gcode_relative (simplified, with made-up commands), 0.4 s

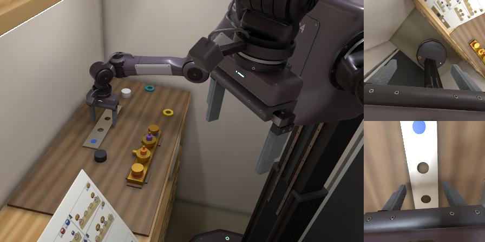R 472 -469 43, 0 0 -100, 89 -47 0, 74. L 354 229 532, 0 0 -100, 19 -98 0, 110. Base. Camera 564 512 809, -31 -73 -61, -94 31 11

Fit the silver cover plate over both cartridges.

T1 G91 G1 X0.6 Y-1.0 Z-14.7
